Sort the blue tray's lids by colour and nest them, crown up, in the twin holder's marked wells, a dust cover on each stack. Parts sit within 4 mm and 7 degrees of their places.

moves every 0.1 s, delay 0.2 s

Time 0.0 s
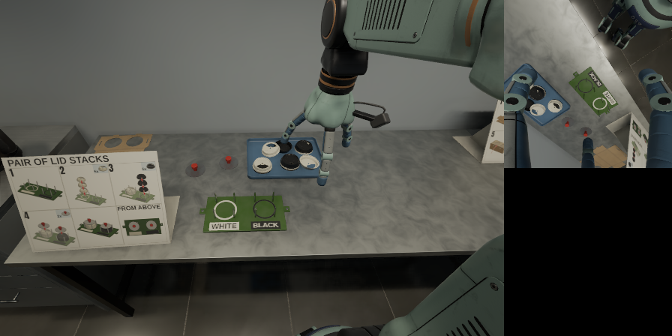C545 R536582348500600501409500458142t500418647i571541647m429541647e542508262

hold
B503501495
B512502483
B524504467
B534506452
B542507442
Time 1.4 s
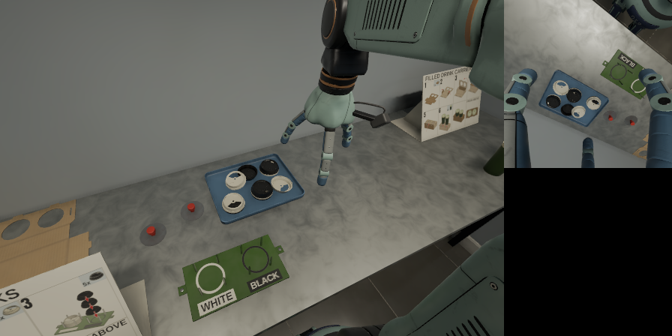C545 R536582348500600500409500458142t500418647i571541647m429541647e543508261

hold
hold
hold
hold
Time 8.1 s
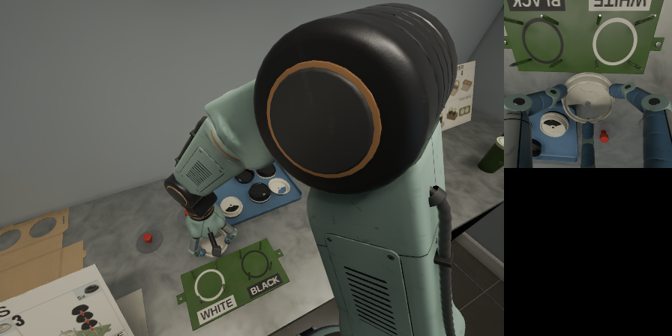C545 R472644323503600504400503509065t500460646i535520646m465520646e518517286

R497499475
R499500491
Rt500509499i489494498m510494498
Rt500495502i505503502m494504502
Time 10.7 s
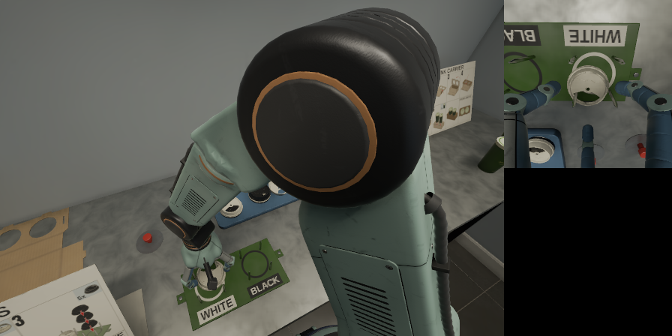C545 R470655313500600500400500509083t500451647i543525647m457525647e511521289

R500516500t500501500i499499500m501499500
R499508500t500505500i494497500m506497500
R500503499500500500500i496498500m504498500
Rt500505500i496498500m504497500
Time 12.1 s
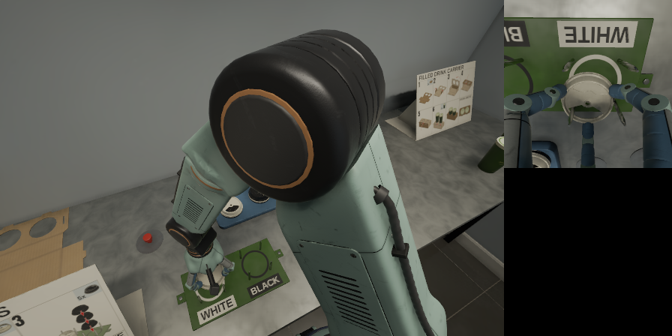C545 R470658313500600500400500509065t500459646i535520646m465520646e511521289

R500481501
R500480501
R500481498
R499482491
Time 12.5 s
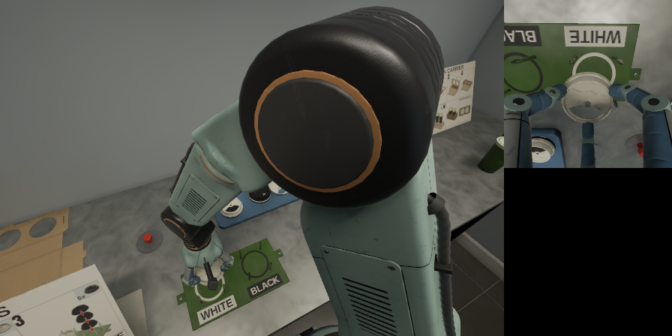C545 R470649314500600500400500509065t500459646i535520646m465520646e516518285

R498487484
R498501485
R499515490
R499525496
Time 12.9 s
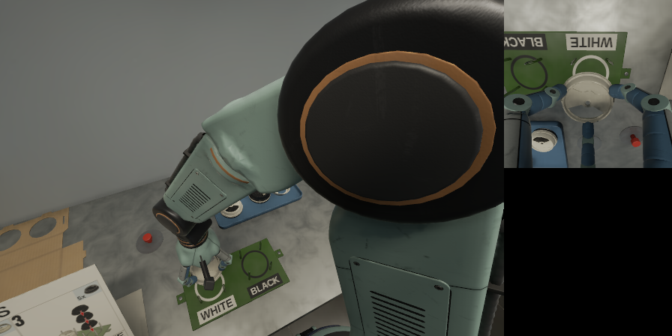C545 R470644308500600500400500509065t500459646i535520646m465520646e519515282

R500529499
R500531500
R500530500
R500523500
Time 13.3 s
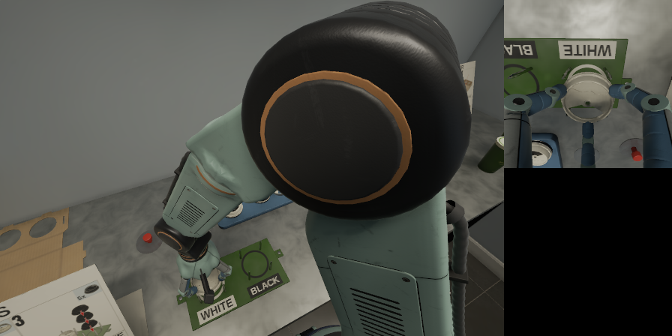C545 R470656307500600500400500509065t500459646i535520646m465520646e511520286

R501515500t500506498i492495498m508496498
R501508500t500502500i497498500m503499500
R500504500t500499500i501501500m499500500
Rt500497500i503502500m497502500
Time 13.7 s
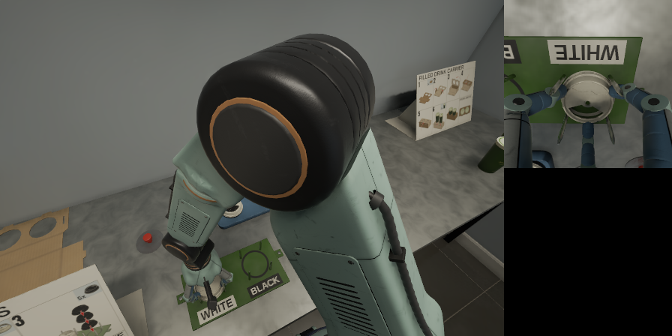C545 R470663307500600500400500509065t500459646i535520646m465520646e506524290

Rt500495500i504503500m495503500
Rt500494500i506504500m493504500
Ri504503500
R500496500t500498500m497501500
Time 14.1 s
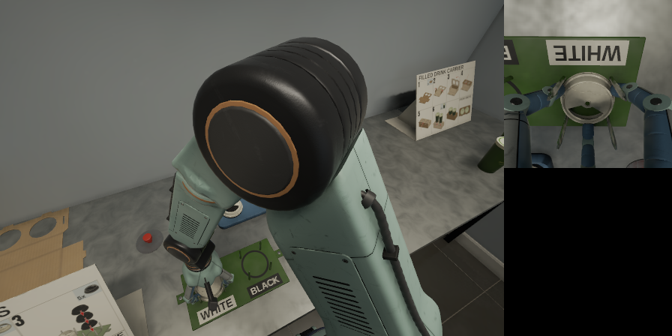C545 R470664307500600500400500509076t500454646i539523646m461523646e506524290

R500478500i501500500m500500501
R500460500m501500500
R501454503
R501458509
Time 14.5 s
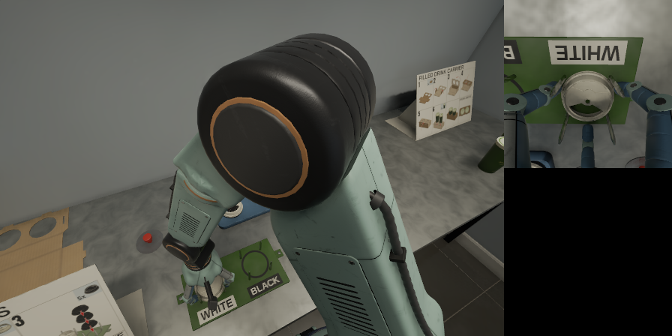C545 R470658307500600500400500509081t500452646i541524646m458524647e512519286

R503474523499499500500
R505489538499498500500i501501500m499500500
R508500549500497499500
R509505553500497499500t500499500
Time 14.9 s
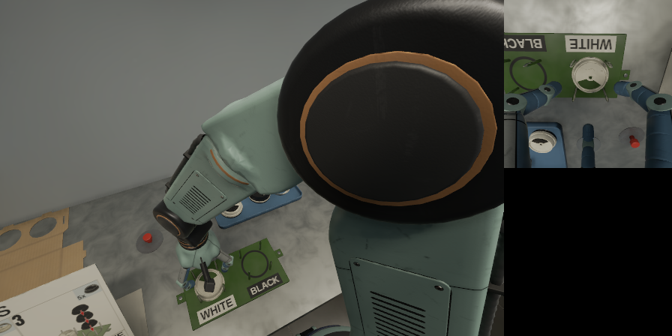C545 R471643314499600500400499508080t500452646i542524646m459524646e520516284

R509506555501497500500
R508506555501497500500m499501500
R509506555501497500500
R509507556501497500500
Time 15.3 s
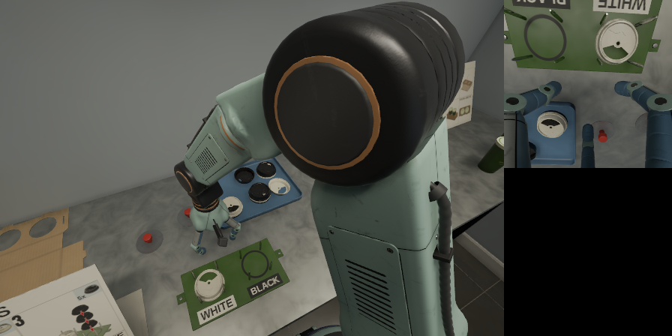C545 R475645340500600499400500503082t500451646i542524646m458524646e517521295

R509509557501497500500
R509512556501497500500t500499500i501501500m499500500
R507517544501497500500
R504518525
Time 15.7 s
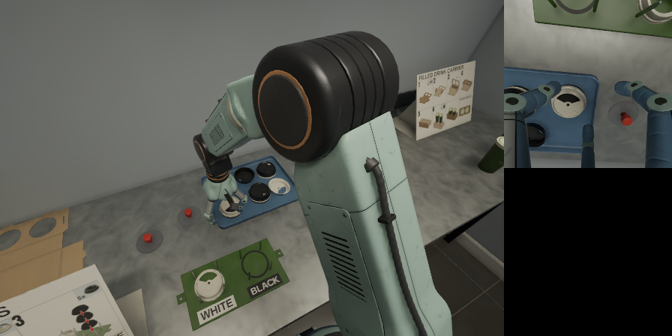C545 R479648362500600499400500499082t500451646i542524646m458525646e515530309

R501512511
hold
R500501500
hold
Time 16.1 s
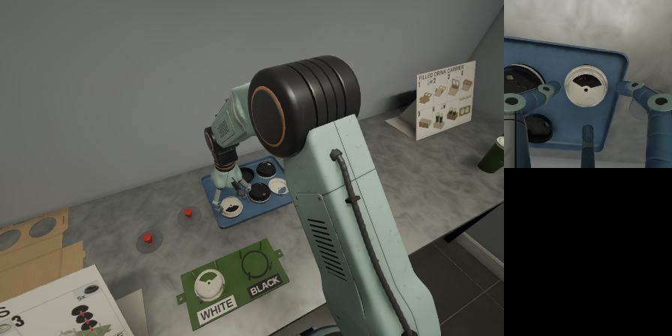C545 R480653372500600499400500497084t500450646i543525646m457525646e514535315

R500501500
R501508500
R502515499t500501500i499499500m501500500
R501518499t500505500i494496500m506497500
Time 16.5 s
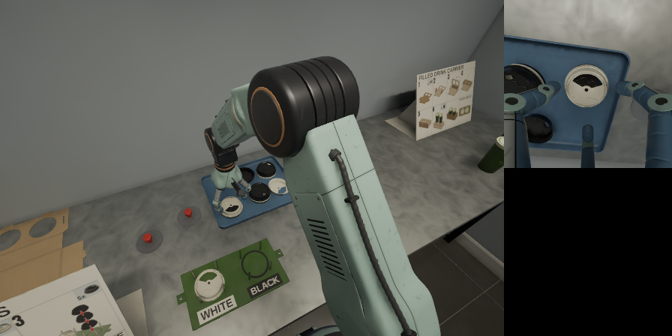C545 R480654372500600500400500497084t500450646i543525646m457525646e514536315

R501518500i496497500m504498500
R500514500t500501500i499499500m501499500
R500507500t500505500i494497500m506497500
R500503499i496498500m504498500
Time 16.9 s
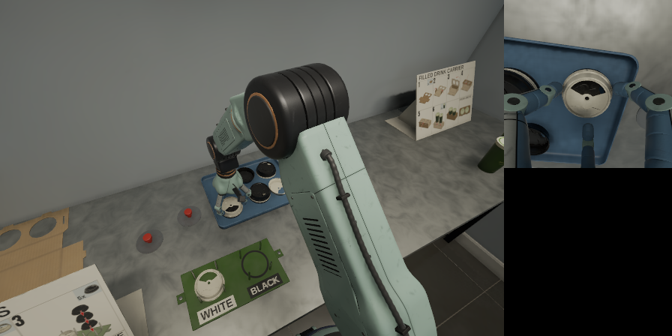C545 R481662372500600500400500497075t500454646i539522646m461523646e513539318

Rt500505500i496498500m504498500
R500500500t500501500i499500500m500499500
Rt500503499i495497499m505497499
Rt500507499i491494498m509494498
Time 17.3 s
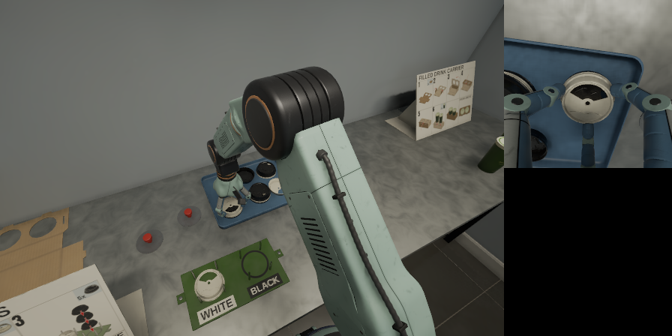C545 R481663372500600500400500497067t500458646i535521646m464521646e512540318

R500499500t500509498i488493497m512493497
R500495500
R500483500
R500472497500501500500
R497472482500502500500m511494498
R494480467500502499500
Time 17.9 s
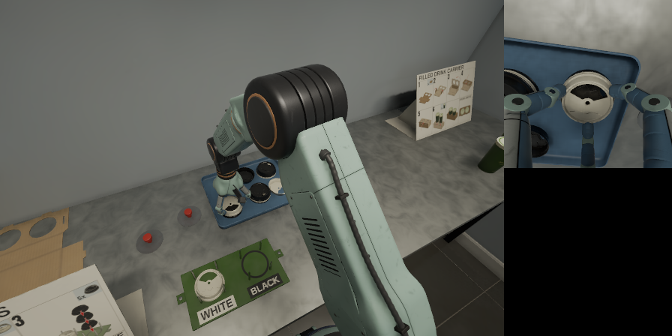C545 R481658371500600500400500497065t500459646i535520646m465520646e514536315

R493486457500502499500
R492490453500503500500
R492492452499503500500
R492492451499502500500
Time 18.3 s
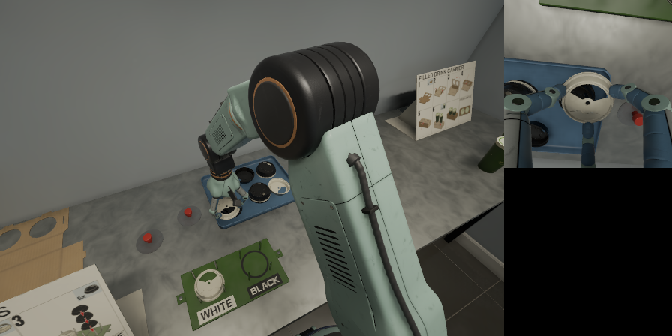C545 R478649356500600501400500500065t500459646i535520646m465520646e516526303

R492492451499502500500
R491492451499503500500
R491492450499503500500
R492492452499502500500
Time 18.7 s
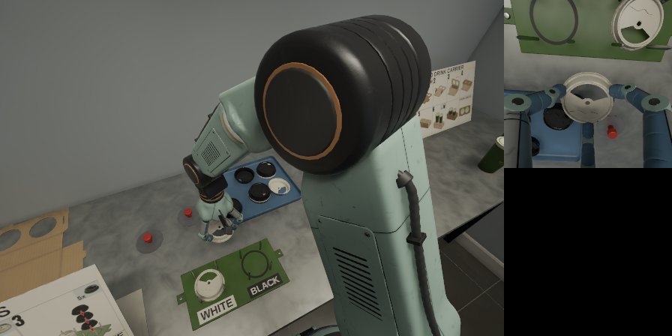C545 R475646335500600501400500504065t500459646i535520646m465520646e518519291

R492494453499502500500
R492497456499502500500
R495506469499502500500
R497516484
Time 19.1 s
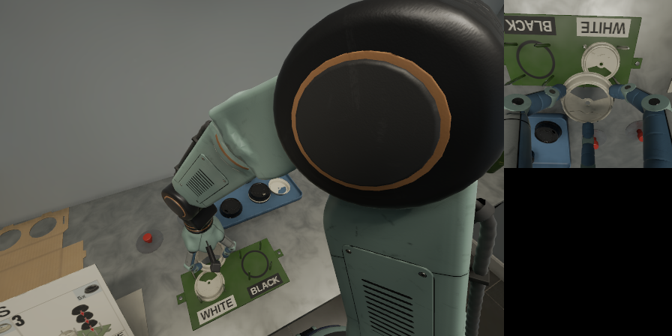C545 R471643314500600501400500508065t500459646i535520646m465520646e520515282

R498523495
R500526499
R501527500
R500527500
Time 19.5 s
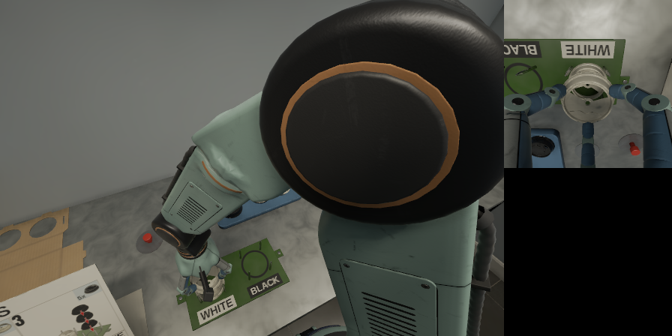C545 R470650307500600500400500509065t500459646i535520646m465520646e514518284

R499521500
R500514500t500506499i492495498m508496498
R500508500t500502500i497498500m503499500
R500504500t500499500i501501500m499500500
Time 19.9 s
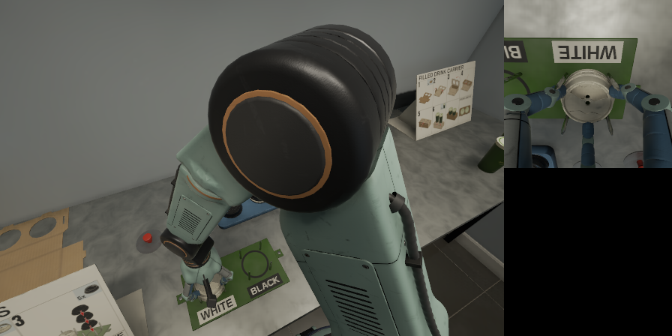C545 R470661307500600500400500509065t500459646i535520646m465520646e508523289

Rt500497500i503502500m497502500
Rt500495500i504503500m495503500
Rt500494500i506503500m493504500
Rt500497500i504502500m495503500
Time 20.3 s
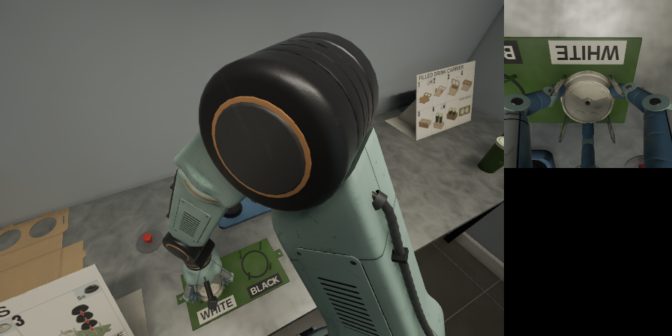C545 R470662307500600500400500509070t500456646i537521646m463521646e507523289

R500497500m498501500
R500479500
R500461501
R501456505
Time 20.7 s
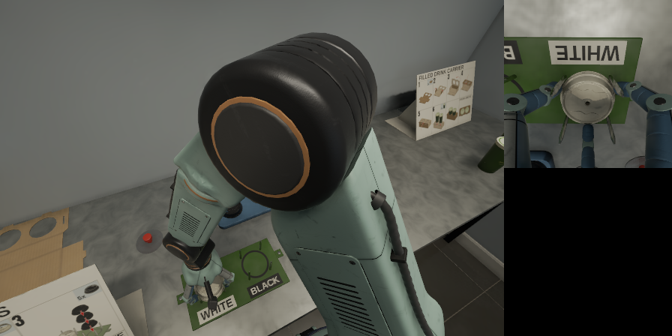C545 R470659307500600500400500509080t500452646i541524646m458524646e510521287

R502462511t500499500
R504478525500499499500
R506493540500497499500i501501500m499500500
R507502549500497500500
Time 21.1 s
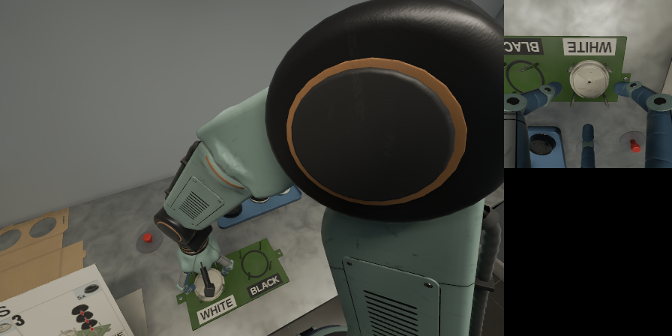C545 R470643311500600500400500509080t500452646i541524646m458524646e520515283

R508505553500497500500
R509505553500497500500
R509506553501497500500
R510506554501497500500
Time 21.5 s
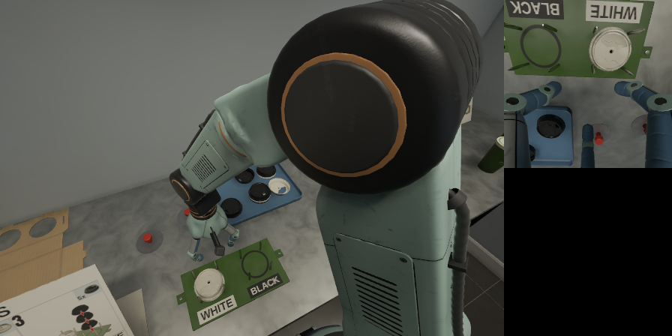C545 R474644332500600499400500504081t500451646i542524646m458524646e518520293

R510507555501497500500t500499500i501500500m499501500
R509509556501497500500
R509512555501497500500
R507516542501497500500
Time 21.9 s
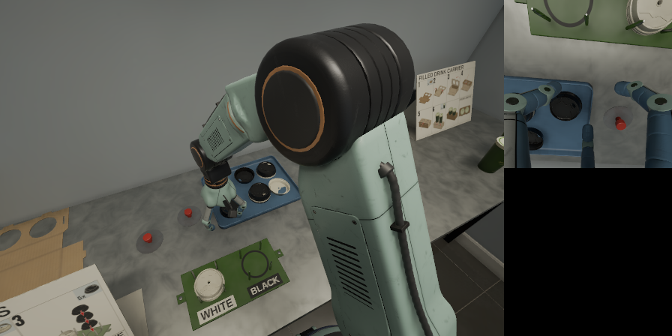C545 R478646356500600499400500500082t500451646i542524646m457524646e516528305

R504518526
R502512511
hold
hold
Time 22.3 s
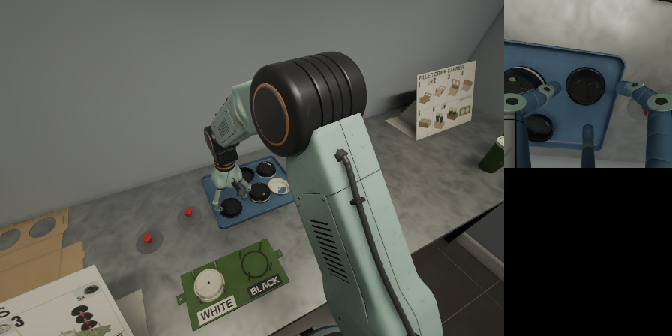C545 R481653371500600499400500496083t500451646i543524646m457525646e515535314

hold
R499510500
R499520500t500501500i499500500m501499500
R499524500t500505500i494497500m506497500
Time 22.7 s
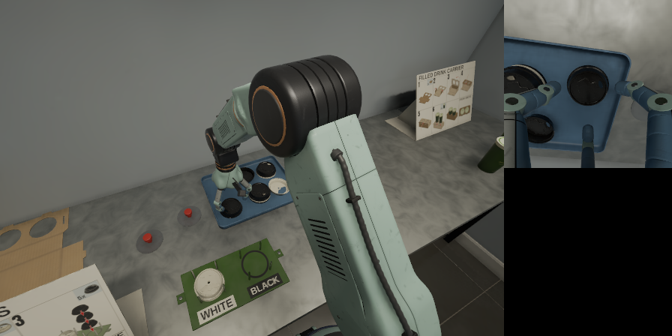C545 R481654372500600500400500496083t500451646i543524646m457525646e514536315

R500522500i496498500m504498500
R500515499t500501500i499499500m501499500
R500509499t500505500i494497500m506497500
Ri496498500m504498500
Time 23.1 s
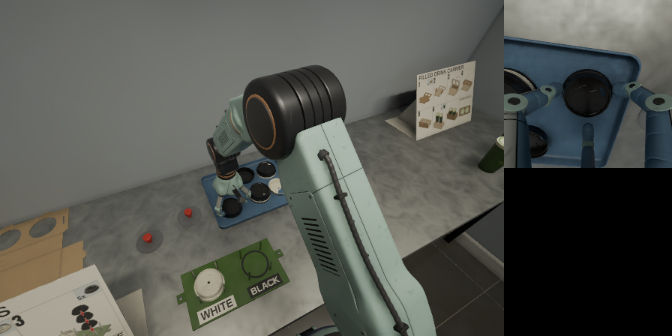C545 R481663372500600500400500496074t500455646i539523646m461523646e512540318

Rt500505500i496498500m504498500
Rt500499500i501500500m504497500
Rt500503500i496497500
Rt500507499i491494499m508495499
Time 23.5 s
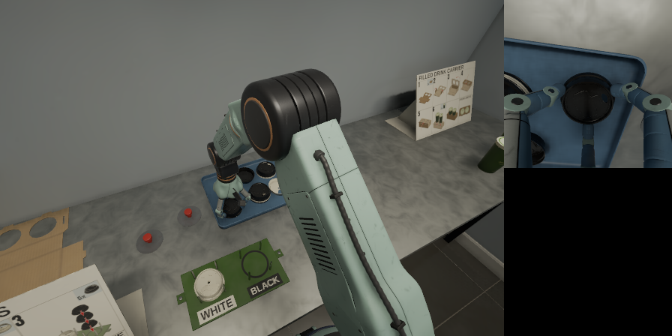C545 R481665372500600500400500496069t500458647i536521646m463522646e512541319

R500499501t500511498i487493497m510494498
R500495501m510494498
R500482500t500509498m511494497
R502469497500501500500
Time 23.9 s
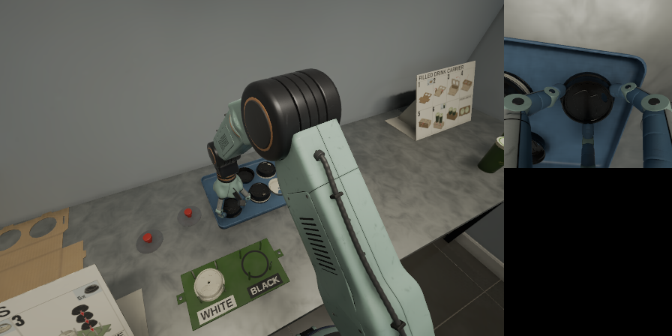C545 R481664372500600500400500496067t500458647i535521647m464521647e512540318

R506469485500503500500
R512476472500503499500
R516483461500503499500
R519488454499503500500
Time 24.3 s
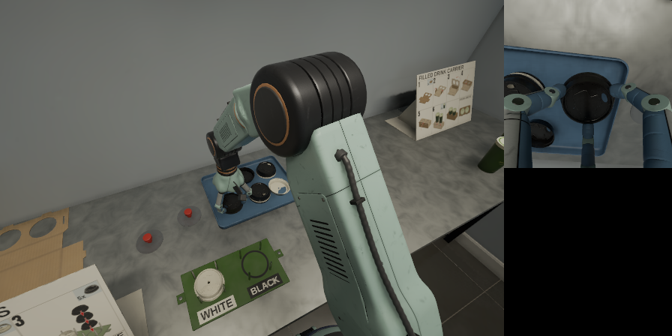C545 R483652365500600501400500499067t500459646i536521647m464521647e516531310

R522491448499503500500
R523491446499503500500
R523491445499503500500
R522492447499503499500
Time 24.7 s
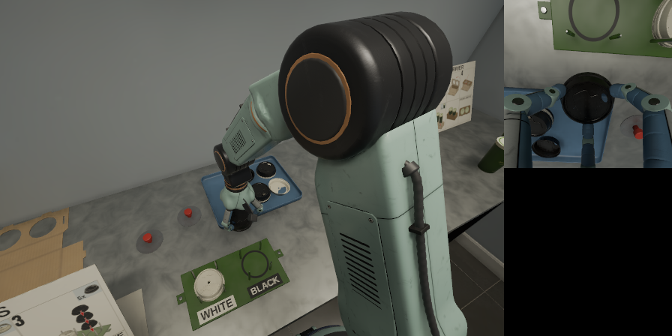C545 R494647341499600501400499505067t500459646i536521647m464521647e524519295

R520494454499503499500
R516497463499503500500
R509499479499502500500
hold
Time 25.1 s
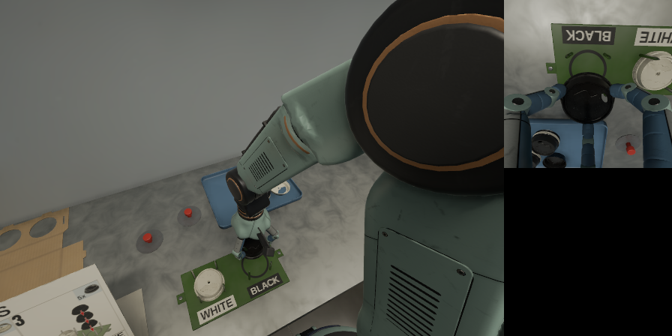C545 R501645324500600501400499509067t500459646i536521647m464521647e532512282

R500500500
hold
R500501500
R500505500
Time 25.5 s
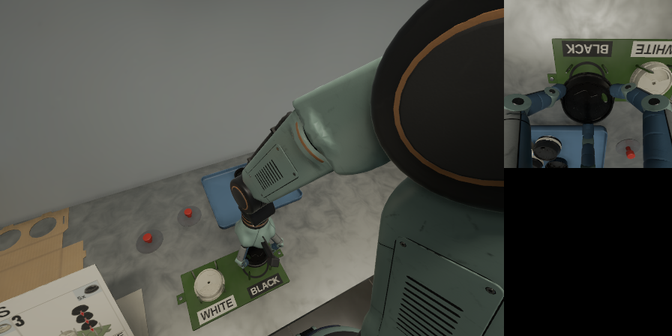C545 R502644322500600500400500509067t500459646i536521647m464521647e533512280

R500510500
R501519500
R501527500
R500531500
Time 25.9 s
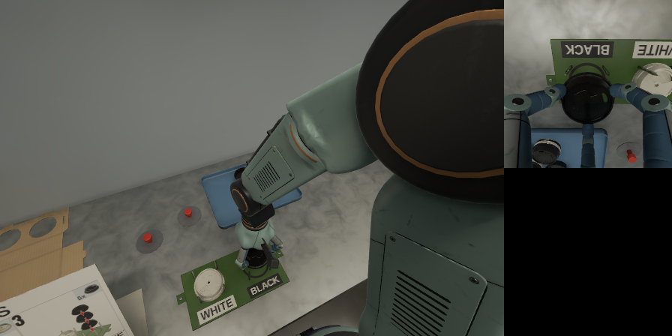C545 R502649322500600500400500509067t500459646i536521647m464521647e530513285

R500530500
R500522500
R500515499t500506499i491495498m509496498
R500508500t500502500i497498500m503498500
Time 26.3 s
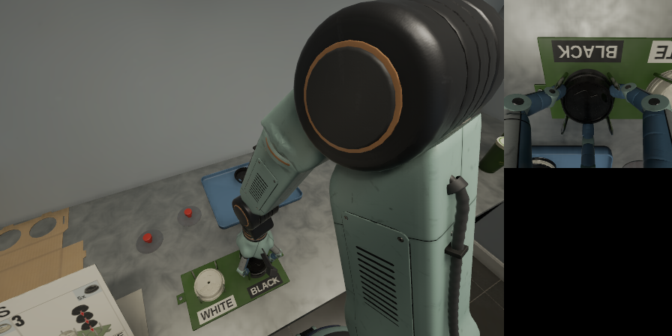C545 R502661322500600500400500509067t500459646i536521647m464521647e523519294

R500504500t500499500i501501500m499500500
Rt500497500i503502500m497502500
Rt500495500i505503500m495503500
Rt500494500i505503500m494503500
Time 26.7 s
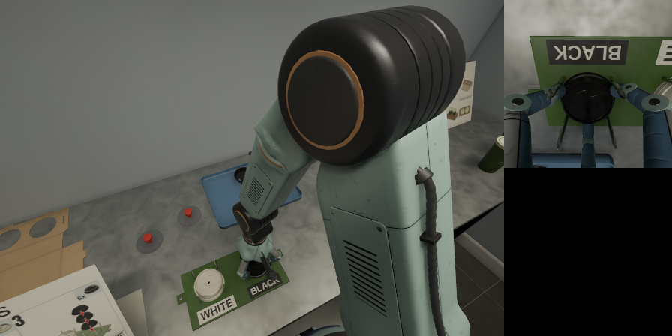C545 R502664322500600500400500509071t500456647i538522647m463522647e521520296

Rt500497500m496502500
R500497500i502501500
R500480500
R500461501
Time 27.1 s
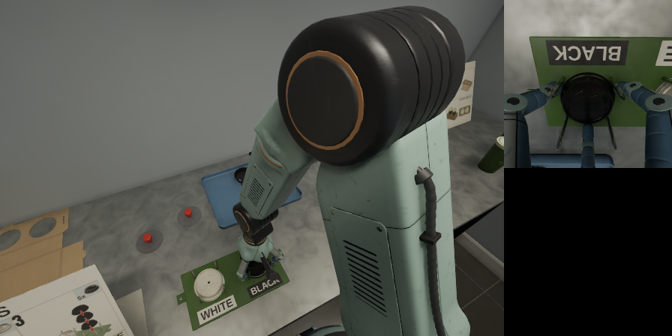C545 R502663322500600500400500509080t500452647i541524647m458524647e522520296

R500454503
R501459507500501500500
R502473521500506499500
R504487535499512499500t500499500
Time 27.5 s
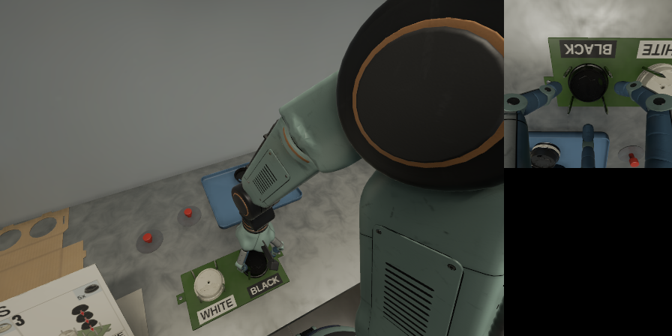C545 R502646323500600500400500510080t500452647i542524647m458524647e532512282

R505497547499516500500
R506502552500516500500
R507504554501516500500
R507504553501517500500
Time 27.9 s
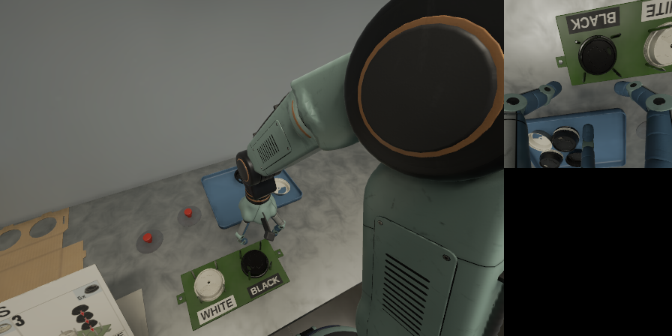C545 R504643342500600499405500530081t500451647i542524647m458524647e530515290

R507504553501517499500
R506504553501516499500
R506504553501516500500
R507504553501517500500t500499500i501500500m499500500
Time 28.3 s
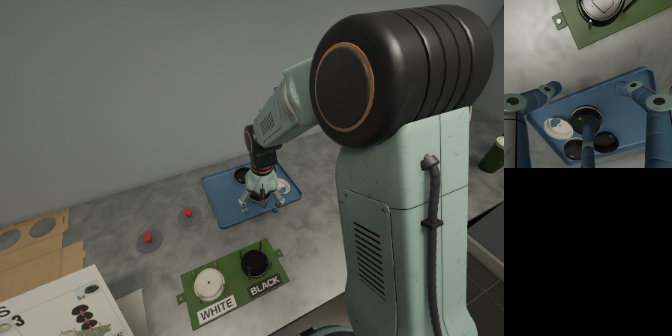C545 R508644368500600499417501556081t500451647i542524647m458524647e528523305

R507504553501517500500
R506504553501516500500
R506504554501516500500
R507505555501517499500i501501500m499501500
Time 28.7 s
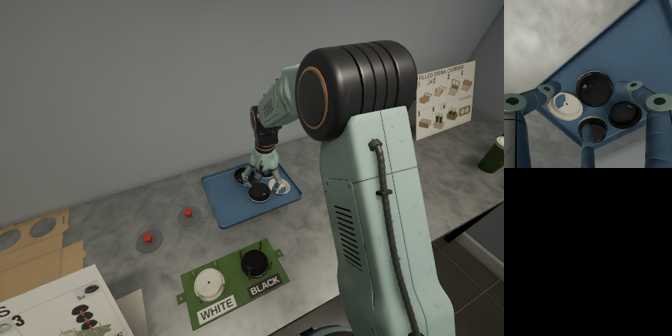C545 R510646388500600499431501573082t500451647i542524647m458524647e528534319

R507508555501516499500
R506510552501515500500
R505515540502513500500
R503517524502509500500
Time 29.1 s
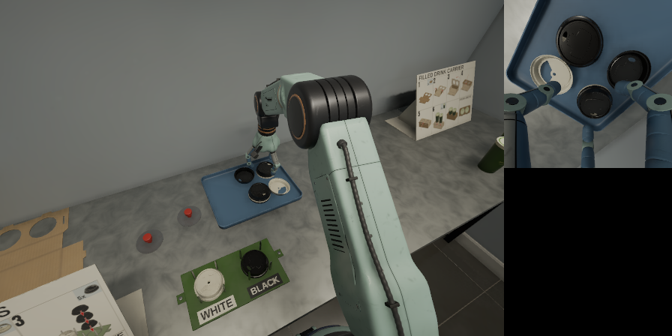C545 R514650414500600499453501589083t500450647i543525647m457525647e529552334

R501511511
R500504503
hold
hold
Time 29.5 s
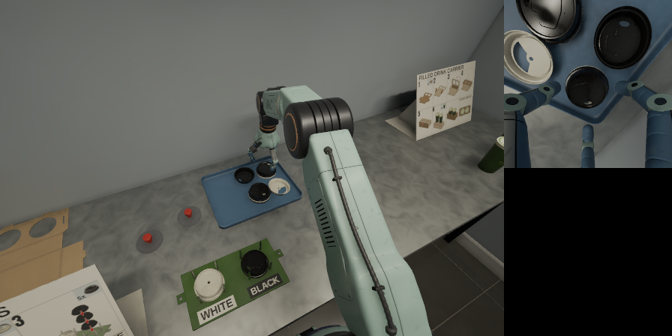C545 R514654419500600500458500591083t500450647i543525647m457525647e529560339

R500508500
R501515499t500501500i499499500m501499500
R501518499t500505500i494497500m506497500
R501517500i496498500m504498500
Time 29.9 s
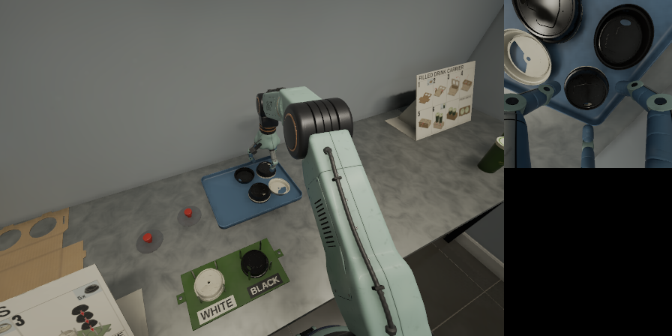C545 R515657419500600500458500591083t500451647i543525647m457525647e529561339

R500513500t500501500i499499500m501499500
R500508500t500505499i494496499m506496499
Rt500505500i496497500m504497500
R500501500i496498500m504498500
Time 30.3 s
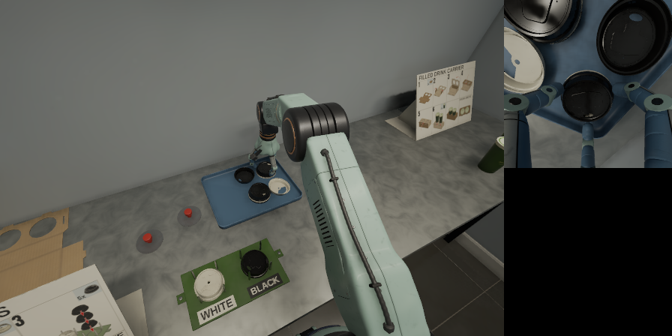C545 R515663418500600500458500591070t500457646i537521646m463521646e529564341

Rt500500501m501500500
Rt500503499i494497499m506497499
Rt500507498i490494498m510494498
R500499500t500509498i488493497m512493497
R500495499
R500482499500496500500
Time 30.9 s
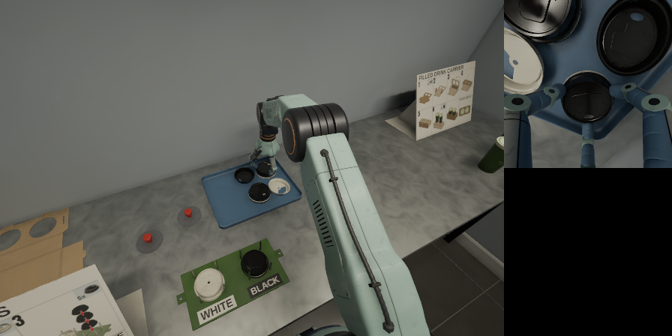C545 R515663419500600500458500591067t500458646i536520647m464521646e529564341

R499470495500491500500m510494498
R497472478500488500500
R495483460499486500500
R493489450499484500500
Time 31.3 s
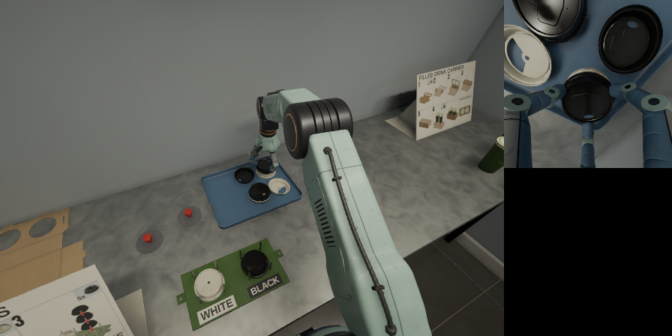C545 R514654416500600501450500587066t500459646i536520647m465520646e529555336

R493492447499484500500
R493493446499485500500
R493494446499485500500
R493494446499484500500
